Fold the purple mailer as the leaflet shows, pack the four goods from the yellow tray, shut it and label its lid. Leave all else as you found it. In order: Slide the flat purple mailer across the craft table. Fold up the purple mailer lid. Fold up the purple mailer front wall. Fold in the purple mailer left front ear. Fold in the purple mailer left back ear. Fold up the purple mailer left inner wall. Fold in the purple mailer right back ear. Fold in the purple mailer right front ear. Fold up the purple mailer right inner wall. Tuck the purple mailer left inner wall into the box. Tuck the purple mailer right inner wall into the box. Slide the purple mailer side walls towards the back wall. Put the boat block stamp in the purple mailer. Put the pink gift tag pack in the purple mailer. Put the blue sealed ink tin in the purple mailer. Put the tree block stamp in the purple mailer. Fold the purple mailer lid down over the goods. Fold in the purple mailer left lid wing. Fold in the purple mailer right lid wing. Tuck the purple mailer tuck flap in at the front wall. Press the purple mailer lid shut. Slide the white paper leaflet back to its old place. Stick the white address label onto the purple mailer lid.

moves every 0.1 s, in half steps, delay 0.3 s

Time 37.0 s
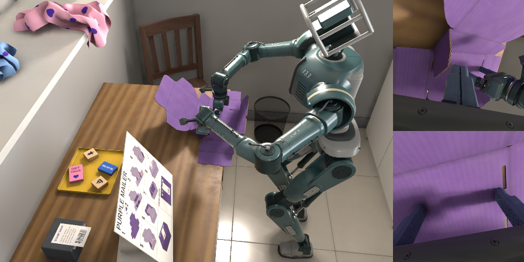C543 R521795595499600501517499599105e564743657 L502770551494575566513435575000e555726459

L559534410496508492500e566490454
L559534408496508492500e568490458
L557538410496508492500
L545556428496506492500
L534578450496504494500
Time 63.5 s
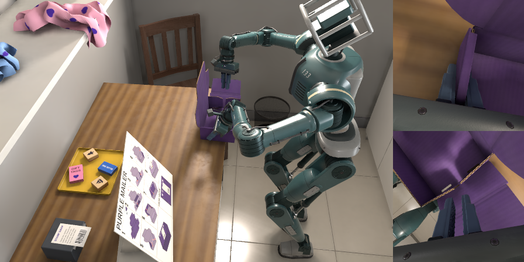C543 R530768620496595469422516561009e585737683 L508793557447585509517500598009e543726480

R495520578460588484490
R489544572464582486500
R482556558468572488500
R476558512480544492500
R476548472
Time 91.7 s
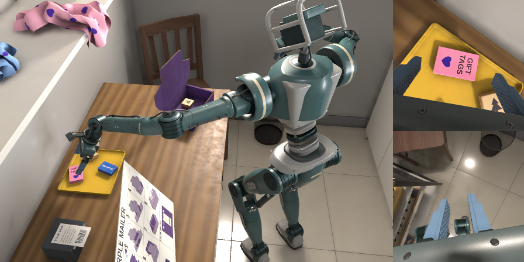C543 R598753661484594530588500548028e677728654 L374779507447584486473500596107e474718496

L488556499500500500488
L498532499500500500500
hold
hold
L501500498500500500488
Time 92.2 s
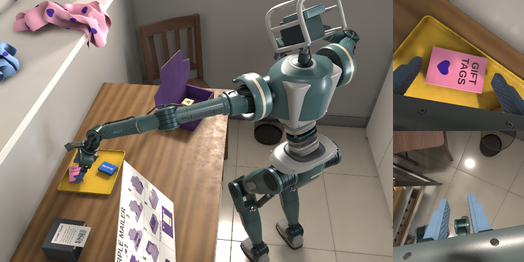C543 R598753661484594530588500548028e677728654 L369793506448584485473500596101e469722508

hold
L500500500
hold
hold
hold
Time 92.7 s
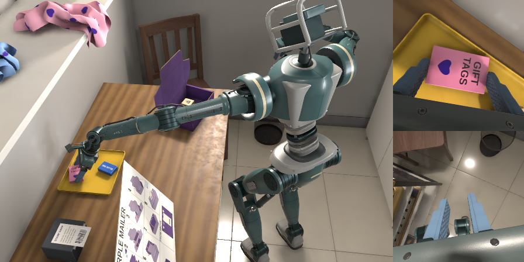C543 R598753661484594530588500548028e677728654 L369793506447584485473500596084e469722509

hold
hold
hold
L501500498
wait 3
L507458500
L516418504
L540420516501506498500
L563448533501512496500
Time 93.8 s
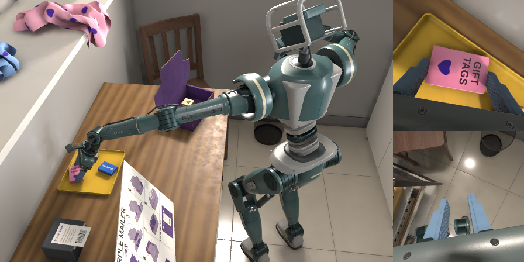C543 R598753661484594530588500548028e677728654 L370793506447584485473500596084e469722509

L579466544499516494500
L597476560498520496500e548508426
L612484570499524494500e548504436
L618490575500526493500e546506447
L620492576500528493500e536506460
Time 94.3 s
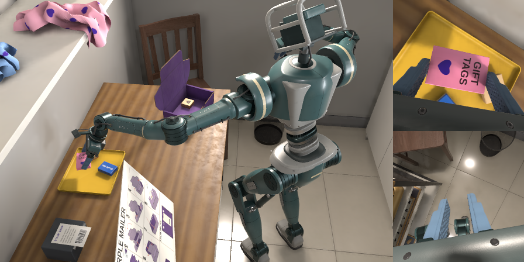C543 R597753661484594530588500548028e677728654 L382778512448585489480500598084e478720488

L620492576499528492500e533506467
L621494575499526492500
L622492577500526490500
L623496576500526490500
L623494576499528492500e502500497
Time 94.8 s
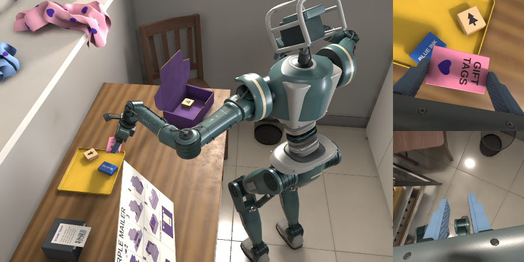C543 R597753661484594530588500548028e677728654 L412774530451587500503502600084e489722474

L623494576499528492500e493502507
L619494581499526492500e475496524
L615494587499522492500e458494541
L610498594499518492500
L601498602500514493500
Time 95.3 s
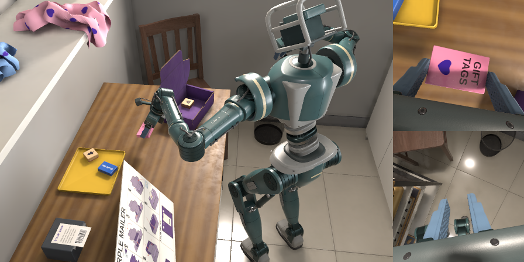C543 R598754661484594530588500548028e677728654 L444771549457590510526501596084e491722473

L591502607501510496500
L584502612500506497500
L580502614500504497500
L579502616500504497500
L579502616501504498500e476482667
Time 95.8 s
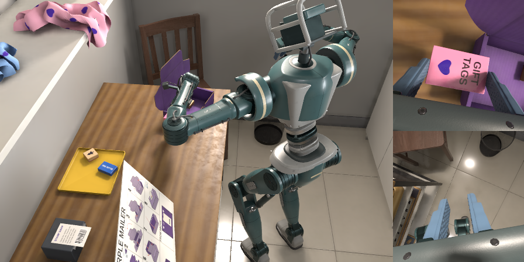C543 R597753661484594530588500548028e677728654 L471770574463591516540500592084e476718492

L575512608501504498500e494484656
L560538588501504498500e506502622
L543566560e512522590
L519586531
L506590509
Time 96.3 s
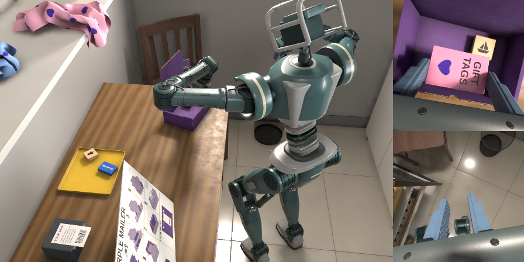C543 R597753661484594530588500548028e677727654 L492771604464592517543500590084e466713535

L498578499500502500500
L498554499
L500528500
L500508500500500500511
hold
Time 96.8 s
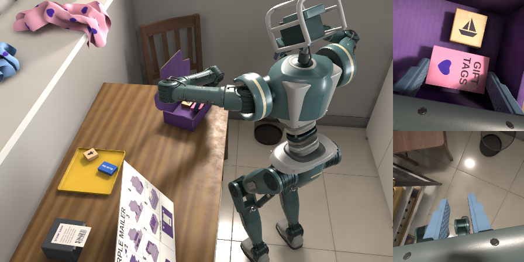C543 R597753661484594530588500548028e677728654 L498791612465592517544500590084e468721548

hold
hold
hold
hold
L500458500
L498416496e493456485
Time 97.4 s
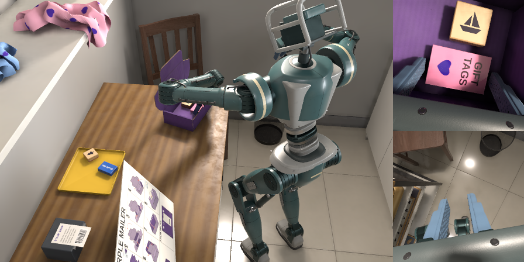C543 R598753661484594530588500548028e677728654 L498794612465592517544500590096e469723549

L488392482
L474394461
L451430428
L432472399500500500497
L421494384
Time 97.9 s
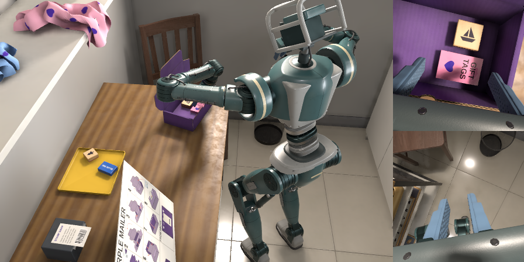C543 R598753661484594530588500548028e677728654 L496777609465592517544500590096e468716545

L419498383
L419498383498500499500
L419498383
L417500386e586522367
L413504388498500499494e586524394
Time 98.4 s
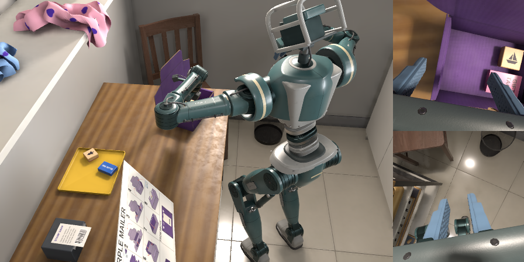C543 R597753661484594530588500548028e677728654 L477770582465592518545500589093e469716507

L407508394498500496500e577518417
L403512398497500498496e561510443
L398516402497500498500e543508464
L396516408496500495496e523506482
L396518408496500495500e510506493
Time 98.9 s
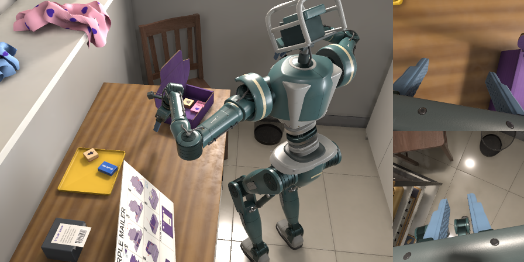C543 R598754661484594530588500548028e677728654 L454771554468593517545499589083e490721474

L398518409496500495495
L398518409
L395518410497502498496
L396518411496502495500e462498532
L403516416e455498539
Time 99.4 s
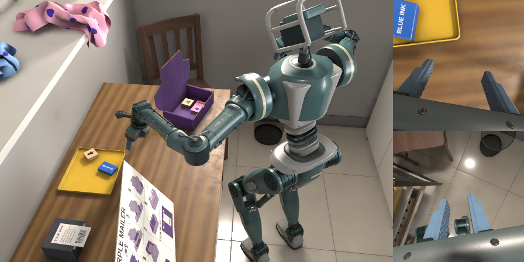C543 R598753661484594530588500548028e677728654 L426776529472595515545499589074e496723469

L439508448497500498500e469498529
L477502481497500500500
hold
hold
hold
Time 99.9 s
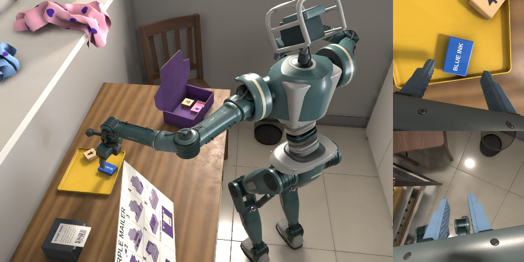C543 R597753661484594530588500548028e677728654 L404779510476596513545499589070e488722476

hold
L485534507
L472566512
L476572510
L489556505500500500488
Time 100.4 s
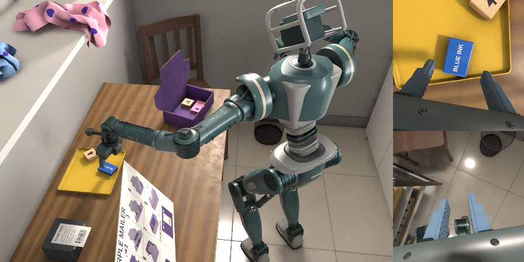C543 R598753661484594530588500548028e677728654 L404780511475596513545500589070e488722476

L498530499
L500512500
hold
L500500500500500500488
hold
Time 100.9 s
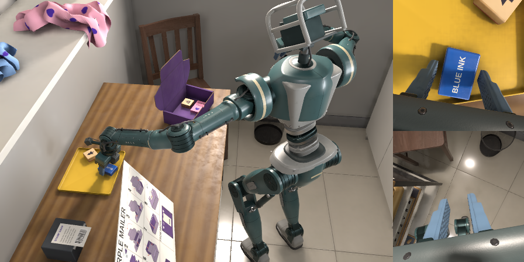C543 R598753661484594530588500548028e677728654 L400794512475596513545500589058e482721482

hold
hold
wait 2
L510452503
L523410509500506500500
L556410535500526500500e535506461
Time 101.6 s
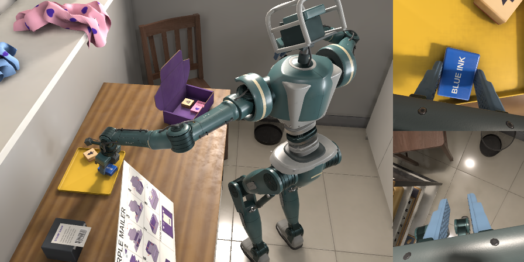C543 R598753661484594530588500548028e677728654 L400794512475596513545500589048e482721482

L585440566500548500500e541512460
L603464586500562500500e536512467
L612476595500568500500e526508477
L615482597500572500500e519504484
L615484597500572500500e506500495
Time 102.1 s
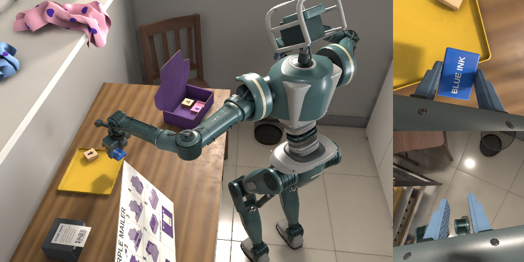C543 R597753661484594530588500548028e677728654 L414777522479596518565500576048e489722475

L616484598500572497500e495498504
L618486597500572497500e487500511
L615486600501568498500e475494521
L612488605501562498500e460490538
L606494610500554500500e447488553
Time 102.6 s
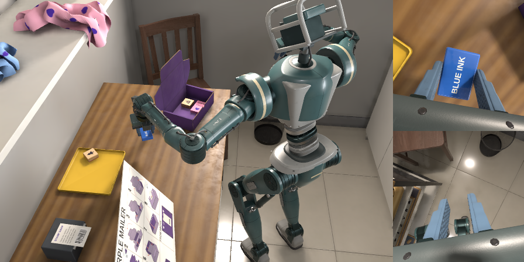C543 R598753661484594530588500548028e677728654 L444772546493596526597501523048e493723471

L599496613500548500500e438480569
L594502612500540497500
L588506615501534498500
L575530601501526498500
L558558576501520498500
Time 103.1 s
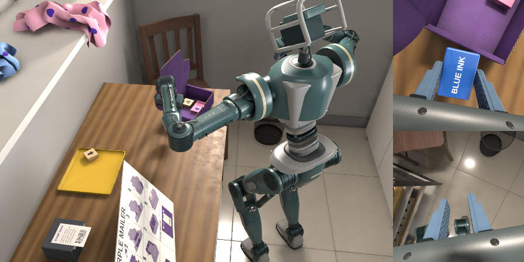C543 R598753661484594530588500548028e677728654 L471770573506596526596501473048e482720483

L532582545501512498500
L510594517
L499584502
L498566499
L500536500
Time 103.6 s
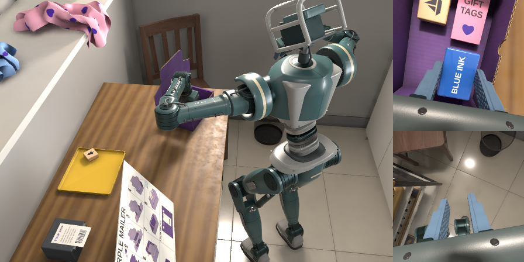C543 R598753661484594530588500548028e677728654 L487783593512596524590500456048e470717506

L498512499500500500511
L498502499
hold
hold
hold
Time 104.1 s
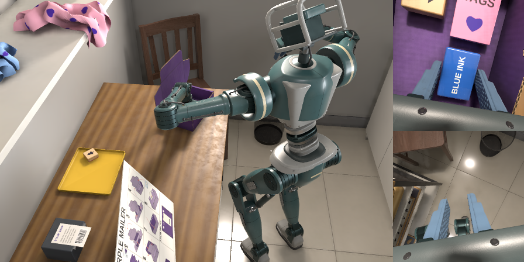C543 R598753661484594530588500548028e677728654 L487795593513596525590500456056e469719509

hold
L500460500
L500420497
L490394486502494501500
L478394469502486501500
L454428437500470503500
L432466409502456504503e554514401
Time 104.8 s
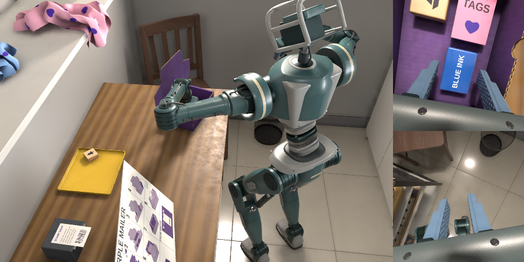C543 R597753661484594530588500548028e677728654 L486787593512596525590500456059e470718506

L420490396502448504500e567524396
L411496394504444505500e570528410
L403500406504436505500e561524433
L391504415504426505500
L383508430505418506500
